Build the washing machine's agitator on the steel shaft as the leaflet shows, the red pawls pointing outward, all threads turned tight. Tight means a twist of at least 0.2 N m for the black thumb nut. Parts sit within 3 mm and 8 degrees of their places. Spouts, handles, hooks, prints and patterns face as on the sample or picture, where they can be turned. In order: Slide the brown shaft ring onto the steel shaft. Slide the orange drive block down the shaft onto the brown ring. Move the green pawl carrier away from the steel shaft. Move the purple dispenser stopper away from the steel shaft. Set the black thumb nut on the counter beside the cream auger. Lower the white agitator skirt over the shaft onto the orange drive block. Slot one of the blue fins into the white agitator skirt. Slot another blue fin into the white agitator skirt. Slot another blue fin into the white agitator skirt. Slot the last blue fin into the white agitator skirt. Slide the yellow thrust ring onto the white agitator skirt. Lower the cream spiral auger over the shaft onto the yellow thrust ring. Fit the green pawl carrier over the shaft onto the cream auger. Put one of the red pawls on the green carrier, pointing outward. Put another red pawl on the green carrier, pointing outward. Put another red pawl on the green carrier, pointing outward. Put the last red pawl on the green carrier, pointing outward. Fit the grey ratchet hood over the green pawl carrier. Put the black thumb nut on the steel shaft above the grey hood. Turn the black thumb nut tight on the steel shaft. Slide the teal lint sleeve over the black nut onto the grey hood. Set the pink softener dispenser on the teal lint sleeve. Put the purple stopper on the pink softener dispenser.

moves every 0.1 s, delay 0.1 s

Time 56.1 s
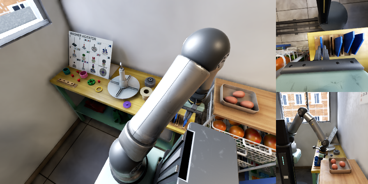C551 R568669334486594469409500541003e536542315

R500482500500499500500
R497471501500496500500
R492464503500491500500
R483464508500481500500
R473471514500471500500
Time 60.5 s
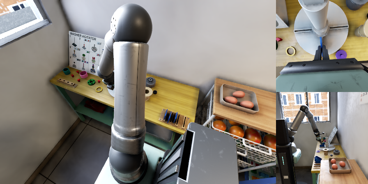C551 R464661389515594531591499459003e493535329

R500507500
R500510500
R500511500
R500510500
R500507500
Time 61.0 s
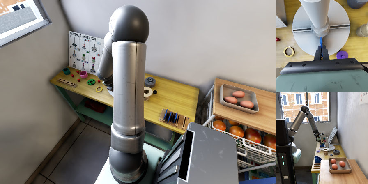C551 R464664390515594532591499459003e492536332

hold
hold
R501503499
R501501499500500500517
R500500499
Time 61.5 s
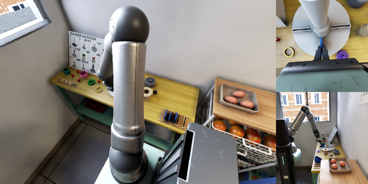C551 R464664389515594532591500459003e492536331

R500500500
hold
hold
hold
R500491500e505497495
R500480500
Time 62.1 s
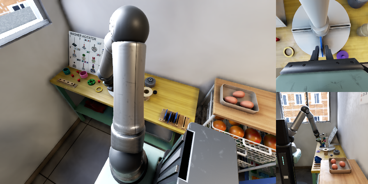C551 R464663389515594532591499459020e493536330

R501472499500501500500
R503468499500503500500
R513470495500511500500
R525476489499521500500
R535486483499531500500
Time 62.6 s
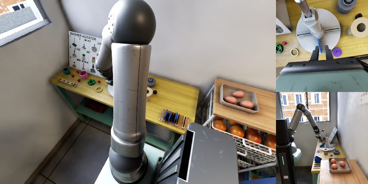C551 R470647387520594528583499444020e494528317

R542495480500538500500
R544499478500541500500
R545499477500542500500e506498494
R544499477500542499500e508499496
R544500478499542499506
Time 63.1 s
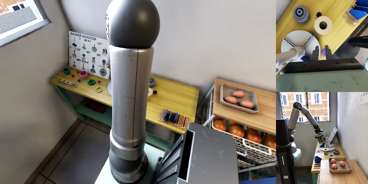C551 R494646374534594507520500402020e496526311

R542500478499542500500
R542499477500542500500
R541499477500542500500
R541499477500542500500
R541500478500541500500
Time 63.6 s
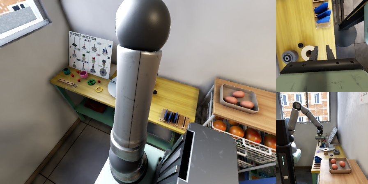C551 R515645363529594482449499414026e500526310

R540499479500541499500e518503499
R540499479499542499500
R539500479500542500500
R539500480500542500500
R539499480500541500500
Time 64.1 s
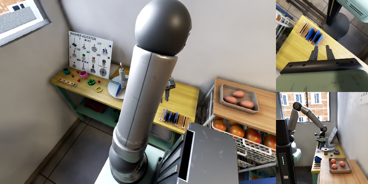C551 R539645350505594466401500485026e511528309

R538501482500539500500
R535505483500536500500
R527515487500526499500
R517524492500516499500e522511507
R508523497500508500500
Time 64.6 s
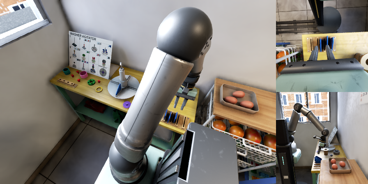C551 R554649342486594469408500539026e519531310

R503516499
R500508500
hold
hold
hold
R499509500
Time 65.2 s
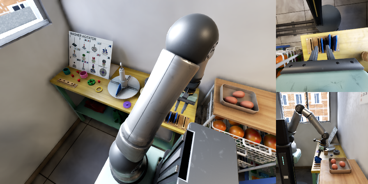C551 R556655341485594469410500544026e525534312

R499518500
R499524499
R500525499
R500522500
R500516500
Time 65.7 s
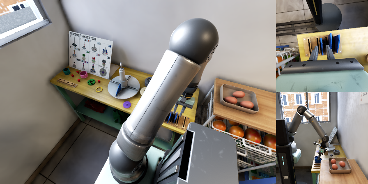C551 R556665341485594469410500543026e529538317

R500509500
hold
hold
R500500500500500500473
hold
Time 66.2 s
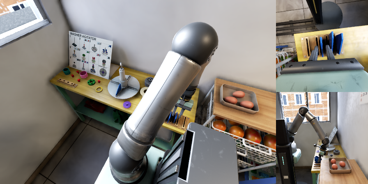C551 R556669341485594469410500543026e531540319

hold
hold
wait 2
R500491500
R499481500
R498470501500502500500
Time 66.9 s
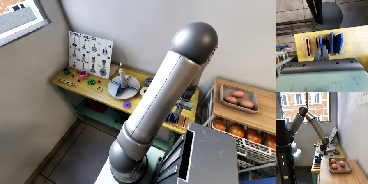C551 R556667341485594469410500543003e529538317

R495462504500507500500
R487457510500517500500
R478458518499526500500e480485484
R468467527499531500500e482490490
R460480533500532501500e484493497
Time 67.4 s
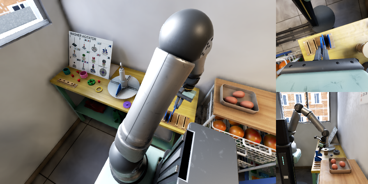C551 R548646347477594475427501568003e518530309

R455492537500530501500e486497503
R454501538500528500500e488499507
R454505539501526500500
R454506539501526500500
R455506539500526500500
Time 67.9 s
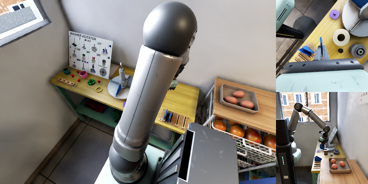C551 R524643368467594491473500596003e510529313

R455506539501526500500
R455506539501526500500
R456506539501526500500
R459508537501524500500e489505514
R464510532501521500500
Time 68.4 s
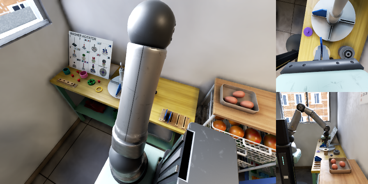C551 R499647390467594507522500598003e503531321

R475517523501515500500
R484523514500509500500
R493522507
R498516502
R500508500501500500500
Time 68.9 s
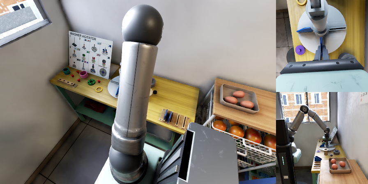C551 R489656399469594514541500591003e501536329

hold
hold
R500504500
R500509499
R500507499500501500500
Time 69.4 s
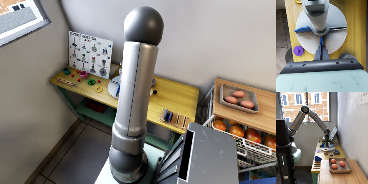C551 R489658399469594514541500591003e501536330

hold
hold
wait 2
R500501500
R500503501501500500500
R500504500
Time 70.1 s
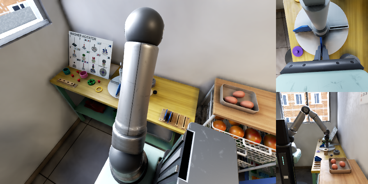C551 R489660399469594515542499591003e502537331

R500505500
R500507500
R500510500
R500510500
R500509500
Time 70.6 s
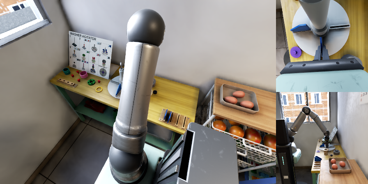C551 R489664399469594516542499591003e503538332

R500507499
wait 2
R500504499
R500501499499500500517
hold
R500500500
